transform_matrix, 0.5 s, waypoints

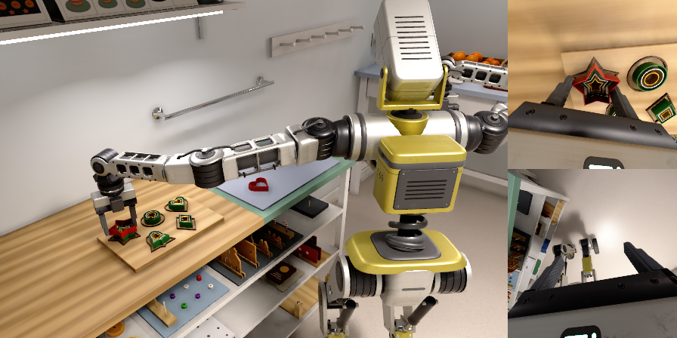R 336 -224 201, 0 0 -100, 0 -100 0, 110. L 47 784 51, 0 0 -100, 46 -89 0, 69. Base. Camera -902 410 722, 88 -2 -47, -3 -100 -3
right matrix: 1.000 -0.001 -0.001 0.336 -0.001 -1.000 0.001 -0.224 -0.001 -0.001 -1.000 0.201; gripper: 0.110
left matrix: 0.888 0.460 -0.001 0.047 0.460 -0.888 0.002 0.784 -0.001 -0.002 -1.000 0.051; gripper: 0.069
base: 0.000 0.000 0.000

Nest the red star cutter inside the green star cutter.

left matrix: 0.888 0.460 0.000 0.047 0.460 -0.888 0.002 0.784 0.001 -0.002 -1.000 0.035; gripper: 0.063
